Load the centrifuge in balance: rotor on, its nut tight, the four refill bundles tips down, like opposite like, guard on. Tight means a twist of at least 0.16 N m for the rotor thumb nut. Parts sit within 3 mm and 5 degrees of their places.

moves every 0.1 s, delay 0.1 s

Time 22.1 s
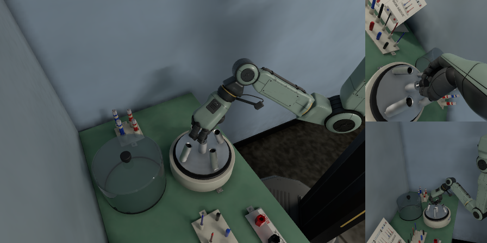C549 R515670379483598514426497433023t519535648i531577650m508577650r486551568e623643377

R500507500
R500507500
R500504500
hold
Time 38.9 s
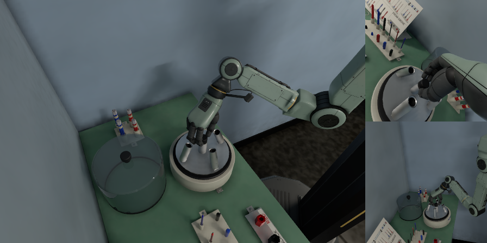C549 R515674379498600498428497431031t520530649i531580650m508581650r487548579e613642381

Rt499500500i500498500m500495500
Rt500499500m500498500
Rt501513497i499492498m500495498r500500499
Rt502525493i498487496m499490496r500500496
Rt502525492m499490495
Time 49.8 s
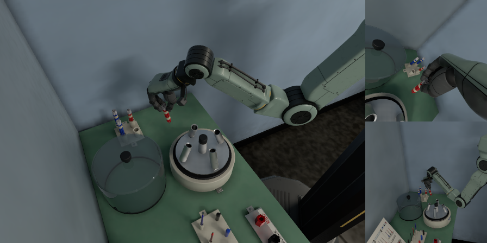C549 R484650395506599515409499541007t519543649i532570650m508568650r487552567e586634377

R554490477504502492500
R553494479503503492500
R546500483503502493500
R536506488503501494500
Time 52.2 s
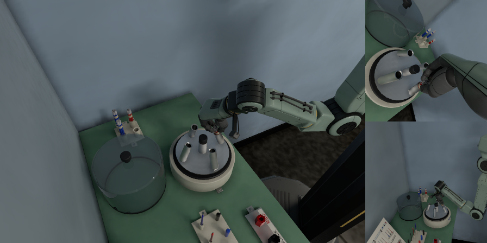C549 R527668385524595519414512550008t520542649i530570650m508567649r487552567e619643375

hold
hold
Rt500511497i499494498
R501501500t500505499i500497499m500497499
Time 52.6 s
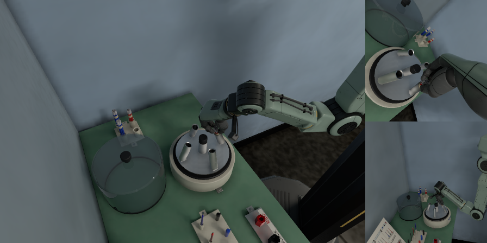C549 R527669384524595518415512552008t520542649i530570650m508567649r487552567e619643375

Rt500499500i500501500m500501500
hold
Rt500499500m500501500
Ri500501500m500501500
Rt500498500i500502500m500502500
Rt500494500i500506500m500508500r500499502
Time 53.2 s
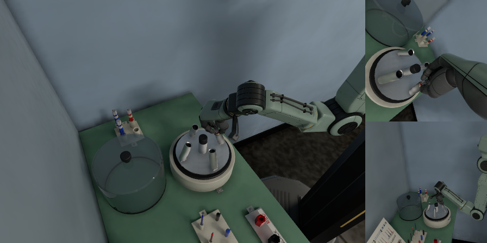C549 R527669384524595518415512552011t519540649i531572650m508569649r487552567e619643375

Rt500492500i499510500m500512500r500498506
Rt500494500i500507500m500511500
Ri500502500m500504501r500499506
Rr500499506
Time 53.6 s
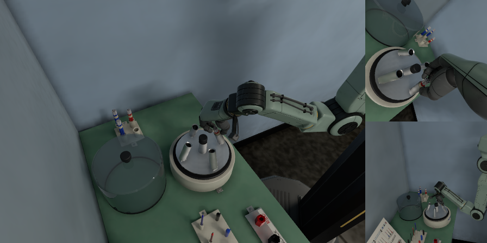C549 R527670384524595518415512552028t519534649i530581650m508580649r487550572e620643375

R498494499t500497500i500501500m500501500r500499506
R495484497t500496500i500503500m500503500r500499504
R484480501500500501500r500499502
R467483510499500503500
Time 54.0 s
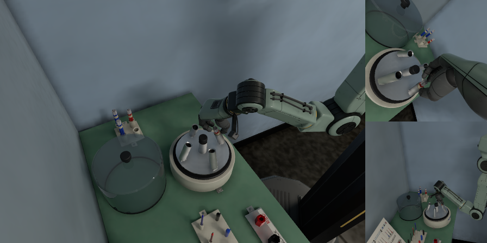C549 R526666384524595518415512552032t519531649i531582650m508582650r487549579e617643374

R456489519497499505500
R450494524497498506500
R448498526498499506500
R448499526498499507500
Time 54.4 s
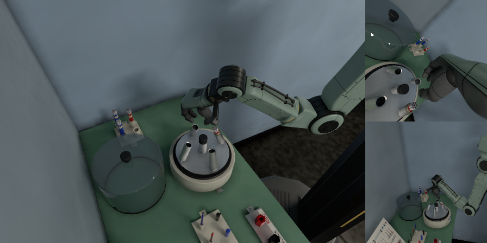C549 R508661391518597515414508550035t519529649i531583650m508583650r487548579e603640375

R449500526498498507500
R449501526498499507500
R448502527498499507500
R448503527498498507500
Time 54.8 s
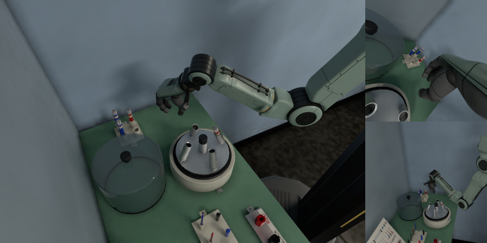C549 R485661403510599512413503549035t519529649i531583650m508583650r487548579e588635379

R449504527498498507500
R449505527498499507500
R451506525498499507500
R454506523498499507500
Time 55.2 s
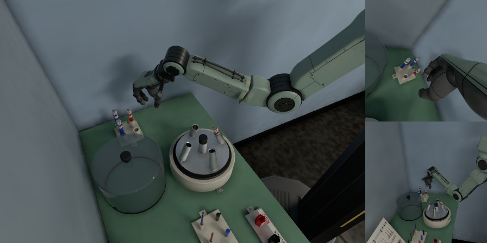C549 R462663416502600509412498547035t519529649i531583650m508583650r487548579e572626386

R458507522498499507500
R464509519498499507500
R471509516498499506500
R480509510
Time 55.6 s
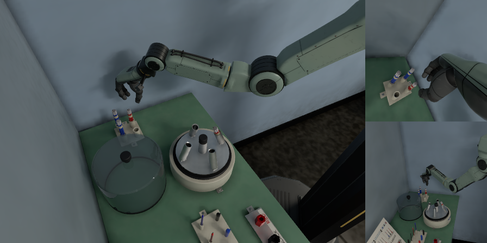C549 R442667426493600505411492545035t519529649i531583650m508583650r487548579e557612394

R489508505
hold
hold
hold
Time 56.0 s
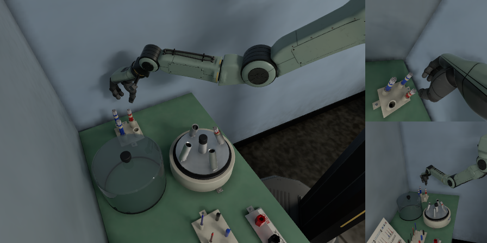C549 R437669429491600504411490545035t519529649i531583650m508583650r487548579e554609395

R500501500
hold
hold
R500501500
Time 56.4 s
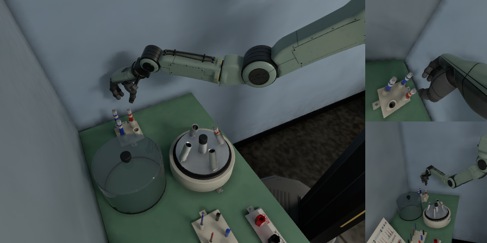C549 R437670429491599505411490545035t519529649i531583650m508583650r487548579e554609395

R500506500e500507499
R500514500e500516499
R500520500e500521499
R500520500e500521499
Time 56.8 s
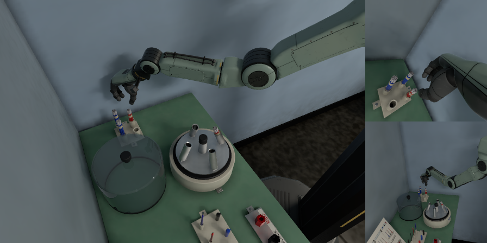C549 R437673429491599505411490545035t519529649i531583650m508583650r487548579e554613395

R500516500e500517500
hold
hold
hold
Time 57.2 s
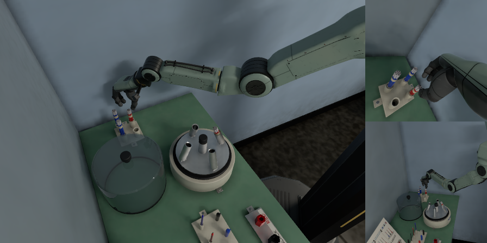C549 R437680429491599505411490545035t519529649i531583650m508583650r487548579e555620395

hold
R500501500
R500502500t500503500i500499500m500498500
R500508500t500507500i500495500m500494500
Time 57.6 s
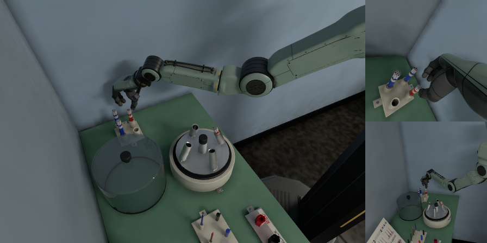C549 R437680429491599505411490545035t519529649i531583650m508583650r487548579e555619395

R500515500
R501520500t500506500i500495500m500494500
R500521500t500505500i500495500m500494500
R500517500t500505500i500495500m500494500
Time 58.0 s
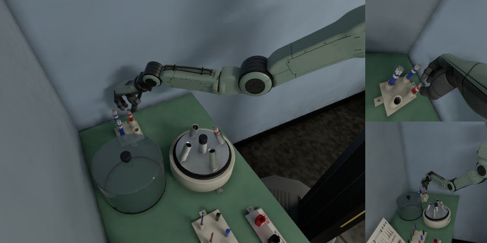C549 R437687429491599504411490545022t519536649i531578650m508576650r487548579e554618395

R500511500t500505500i500495500m500494500
R500506500t500505500i500495500m500494500
Rt500505500i500495500m500494500
Rt500502499i500499499m500499499
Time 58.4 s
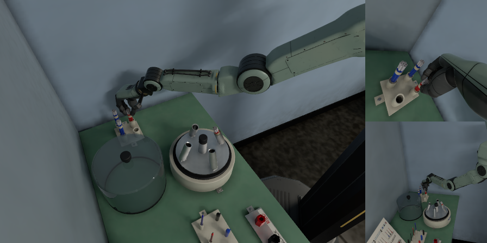C549 R437691429491599505411490545011t519541649i531572650m508570651r487548579e552617396

Rt501508497i499497499m500497498r500500499
Rt501515495i499495498m500495497r500500496
Rt502519493i498491497m500492496
Rt502517494r500500496
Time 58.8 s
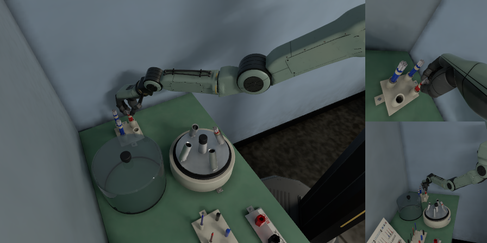C549 R437691429491599505411490545008t520543648i531572650m508569650r487548577e552617396

Rt502517494i498490497m499491496r500500497
Rr500500497
Rr500500497
R500498500r500501497
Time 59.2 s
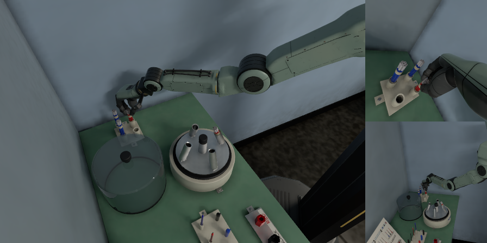C549 R437691429491599505411490545007t520544648i530572650m508568649r487548573e552617396

R500489500
R500477500m500493497r500501497
R501468499
R502465499500501500500
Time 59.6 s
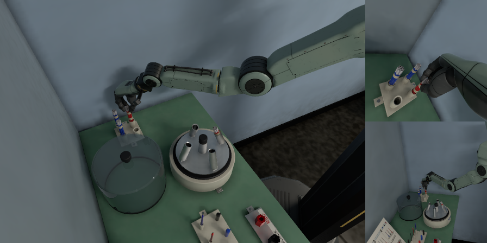C549 R437684429490599505411489545007t520544648i530572650m508568650r487550570e554618395

R509471494500502501500r500502498
R517479488499503502500
R523484485497504502500
R526484484497505502500
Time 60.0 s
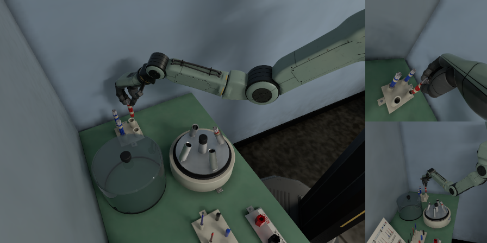C549 R442672425488599504414487549007t520544648i530572650m508568650r487551567e560625393

R530485481497505502500
R533486479497505503500
R536485476497506503500
R540484473496506503500
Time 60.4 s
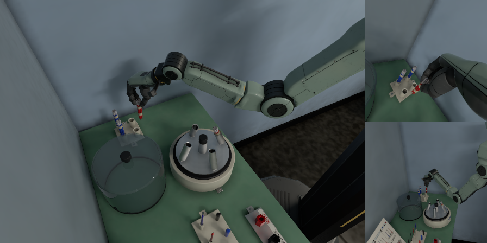C549 R456665416482598501419485556007t520544648i530572650m508568650r487552567e572636387

R544484471496506503500
R548484468496507503500
R550484467496508503500
R551485466496507504500t501517495
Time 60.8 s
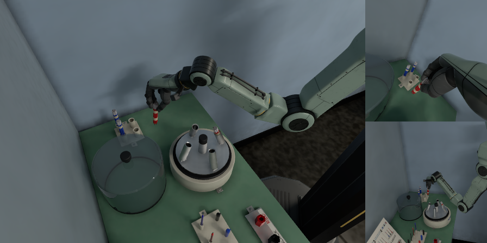C549 R475657402476597498426483565007t520544648i530572650m508568650r487552567e589645381

R551486465495507504500
R551487465495508504500
R548489467495508504500
R542493470495507503500
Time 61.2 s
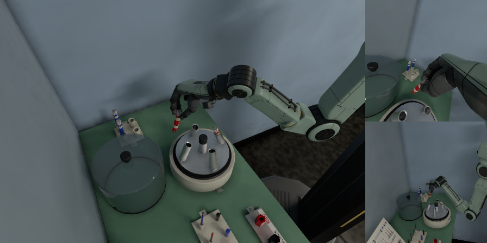C549 R497650386467594495436482575007t520544649i530572650m508568650r487552567e607651375

R533497476496506502500
R521502483
R510504489499501500500
R504504495
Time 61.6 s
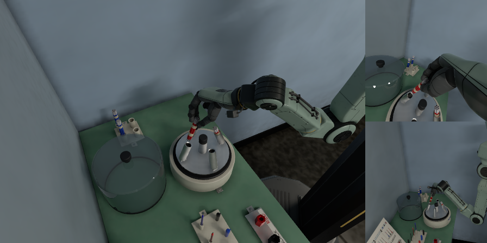C549 R510649377463593494442482580007t520544649i530572650m508568650r487552567e620653374

hold
hold
R499505500498499501500
R499510499497499502500
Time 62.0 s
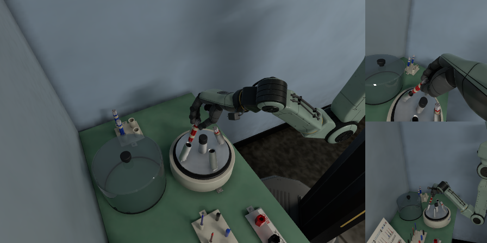C549 R510650376463592493442483580007t520544649i530572650m508568650r487552567e621653374

R499512499
R497514498499500501500
R494519497
R492525496
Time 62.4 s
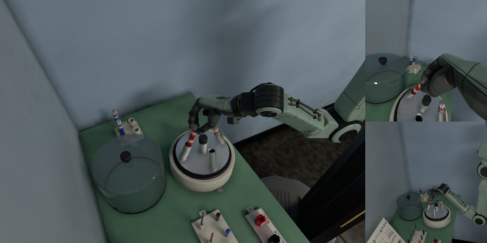C549 R509656375461591490442484580007t520544649i530572650m508568650r487552567e624653375

R492527495
R492525496
R494519497
R496512498
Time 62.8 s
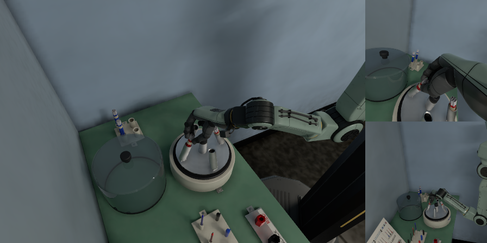C549 R505668373461592490442484580007t520544649i530572650m508568650r487552567e626653376

R499506499
hold
R500500500
hold
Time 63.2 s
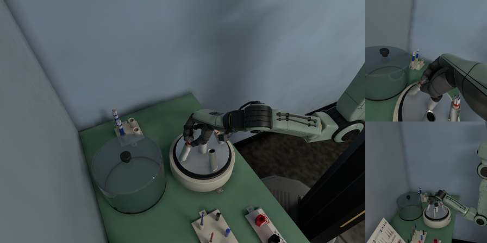C549 R505670373461591490442484580007t520544649i530572650m508568650r487552567e627653376

Rt500512496i499492498m500495498
R499501500t500504499i500497499m500498499
Rt500499500i500501500m500501500
hold
Ri499501500m500501500
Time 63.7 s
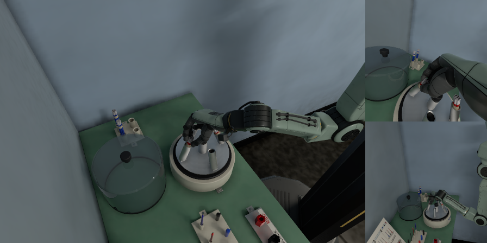C549 R504670373461591490442484580010t520542649i531573650m508569650r487552567e626653376

Rt500499500i500501500m500501500
R500501499t500497500i500503500m500503500
Rt500492500i500507500m500509500r500499504
Rt500491500i500508500m500511500r500498506
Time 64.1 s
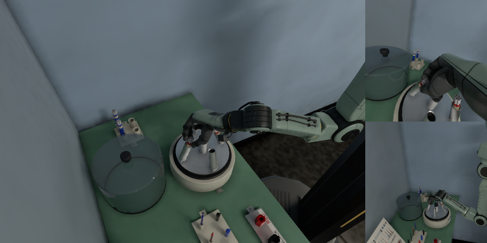C549 R504670373461591490442484580014t519540649i531575650m508571650r487552567e626653376

Rt500494500i500505500m500507500r500499506
Ri500500499r500499507
R500499501r500499506
R503490502t500497500i500502500m500503500r500498505
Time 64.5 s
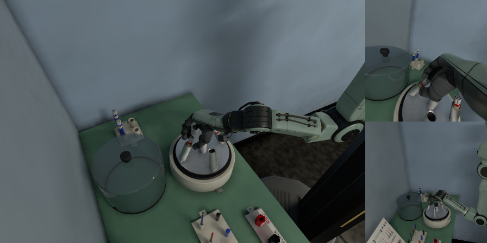C549 R504670373461591490442484580028t519533649i531580650m508580650r487550575e626653376

R504480504t500496500r500499503
R491475511502496498500m500503500
R473474518505490495500
R457482522506487494500
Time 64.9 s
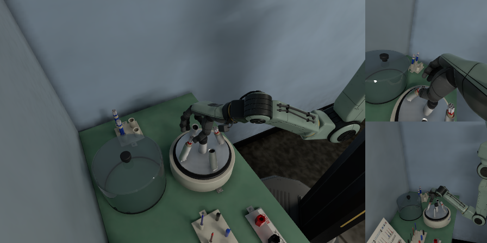C549 R502661376463592490438483577035t519529649i531583650m508583650r487548579e623653375

R447491524506487494500
R444497524506488495500
R444499523506488496500
R445502522506488496500
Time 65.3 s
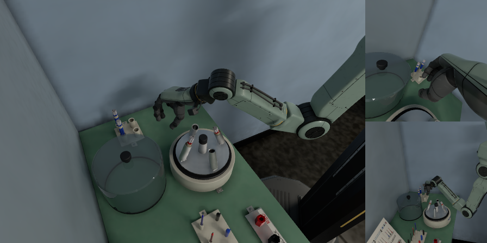C549 R480658387474596492422484561035t519529649i531583650m508583650r487548580e600649376

R445505522506489496500
R448508520506489496500
R451509518505490497500
R456510516504491498500
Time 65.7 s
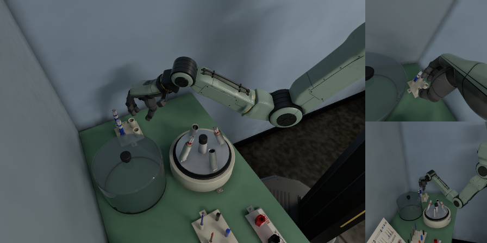C549 R456660397483599497412486545035t519529649i531583650m508583650r487548580e577640381

R462511514504491498500
R465512513505492498500
R468514511504493498500
R471517509503494498500
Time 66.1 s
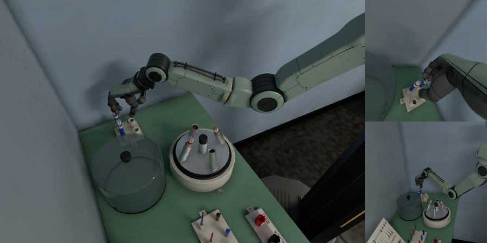C549 R440665404489599501406489532035t519529649i531583650m508583650r487548580e562628386

R477518507502496499500
R487516504501498501500
R495513501
hold
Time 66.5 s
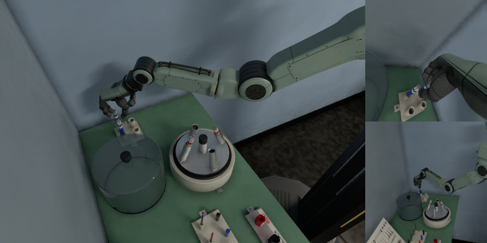C549 R431672408491600503404490526035t519529649i531583650m508583650r487548580e552618389

R500502499
R500501499500500500500
hold
R500503500t500505500i500497500m500498500
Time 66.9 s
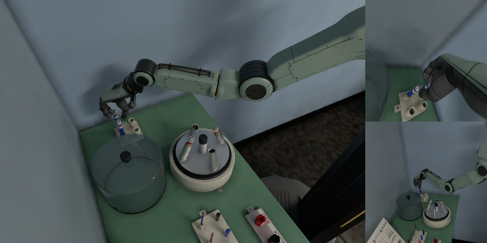C549 R431673408490599503404490526035t519529649i531583650m508583650r487548580e552618389

R500510500t500507500i500494500m500495500
R500516499t500507500
R500520499t500506500i500494500m500495500
R500520500t500505500i500494500m500495500
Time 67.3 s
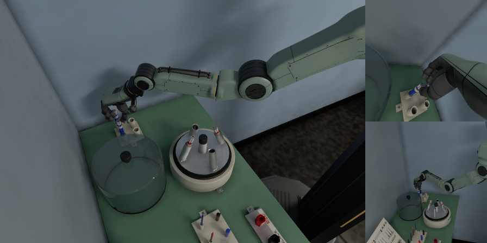C549 R431678407490599503404490526024t519535649i531577650m508579650r487548580e551617389

R500515500t500505500i500494500m500495500
R500509500t500505500i500494500m500495500
R500504500t500505500i500494500m500495500
Rt500505500i500494500m500495500
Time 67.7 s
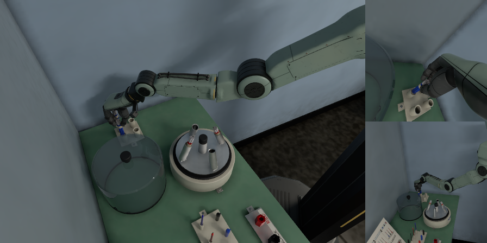C549 R431684407490599503404490526011t519541649i531570651m508573650r487548580e550616389

Rt500503499i500498499m500499499
Rt501510497i499496498m500497498r500500498
Rt502517494i498494497m500494497r500500496
Rt502519493i498492497m499492496
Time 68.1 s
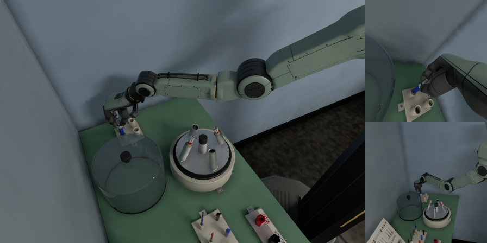C549 R431684407490599503404490526009t520543649i531568650m508572650r487548579e550616389

Rt502517494m499491496r500500496
Rt501517494i498490497m499490496r500500497
Rr500500497
Rr500501497
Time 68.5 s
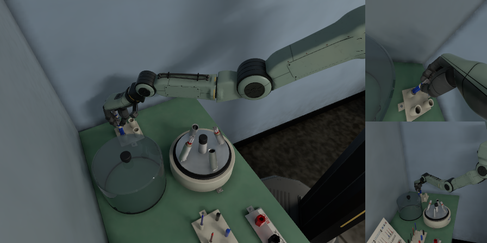C549 R431685407490599503404490526007t520544648i531568650m507572649r487548574e551616389

R500496500
R500486500r500501497
R500475500
R500467500r500501497
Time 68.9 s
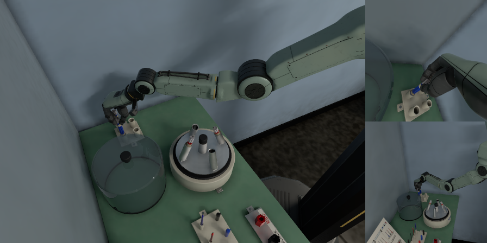C549 R431680407490599503404490526007t520544649i531568650m507571650r487550570e551617389

R503463499
R511463498499498499500
R520464496498497499500r499502499
R527468495497497499500
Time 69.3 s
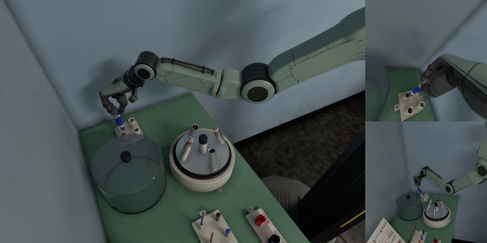C549 R434664407490599502404490525007t520544649i531568650m507571650r487550568e554620389

R533474494497496498500
R537477493496495498500
R542478491496495498500
R547478490496495497500
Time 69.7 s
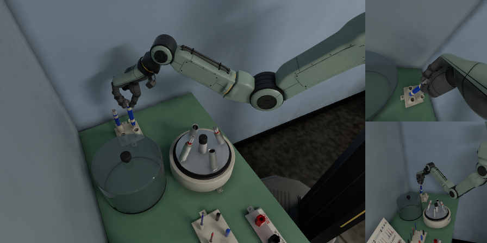C549 R449652403490599497402491519007t520544649i531568650m507571650r486552567e563628389

R552478489495494497500
R555479487494493497500
R557481486494493497500
R557482485494493496500
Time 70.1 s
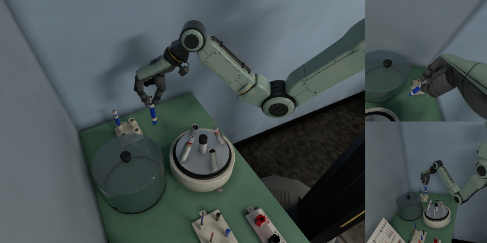C549 R473642397492599489401494511007t520544649i531568650m507571650r486552567e574637389

R556483484493492496500
R555485482492491496500
R555491479491490495500
R554497476491489495500
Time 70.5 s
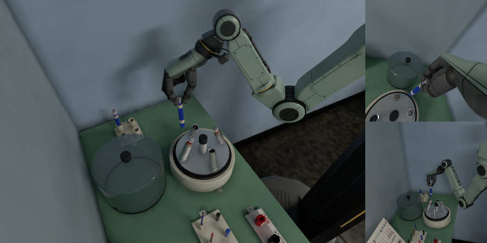C549 R498635388497598478400497499007t520544649i531568650m507571650r486552567e585643389

R544508476492490496500
R531519479494493497500
R519521485496496497500
R509517491498498498500
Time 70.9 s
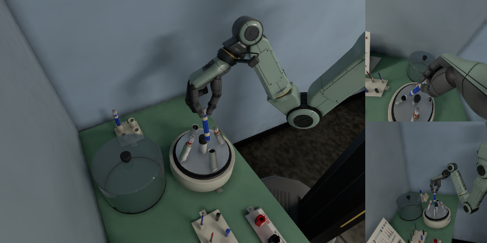C549 R515640378504595469401500487007t520544649i531568650m507571650r486552567e598648386

R503511496
hold
hold
R502504498498500501500
